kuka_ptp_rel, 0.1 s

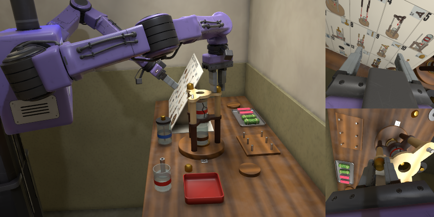R joints 102 6 73 50 77 103 95, 622 -40 239, 0 0 -100, -100 -9 0, 23. L joints 137 54 22 124 28 43 -99, 555 270 187, 71 -4 -71, -5 -100 0, 80. Torso joints 756. Camera 173 -906 541, 25 90 -36, 95 -29 -7

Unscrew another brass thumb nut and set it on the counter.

R: PTP_REL {A1 0.18, A2 -0.09, A3 -0.43, A4 -0.09, A5 0.55, A6 -0.16, A7 -12.48}
R: GRIP(12.3)
